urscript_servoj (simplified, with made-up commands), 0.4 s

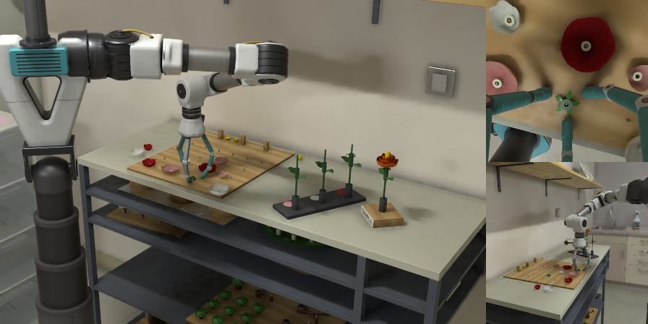R joints 96 100 -124 123 -108 68 -6, 256 -413 21, 0 0 -100, -84 -54 0, 45, tips 0 -29 200, 25 14 199, -25 15 200. Torso joints 443. Base. Camera -1778 -198 927, 91 -17 -39, -18 -98 1
servoj([1.6820, 1.7480, -2.1657, 2.1534, -1.8830, 1.1794, -0.0962])
rq_move(189)
set_thumb([0.000, -0.029, 0.200])
set_index([0.025, 0.014, 0.199])
set_middle([-0.025, 0.015, 0.200])
set_torso([0.443])
set_base([0.000, 0.000, 0.0000])

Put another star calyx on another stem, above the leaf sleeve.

servoj([1.6818, 1.7485, -2.1668, 2.1534, -1.8844, 1.1775, -0.0957])
rq_move(207)
set_thumb([0.000, -0.022, 0.200])
set_index([0.020, 0.012, 0.199])
set_middle([-0.019, 0.011, 0.200])
set_base([0.000, 0.000, 0.0001])
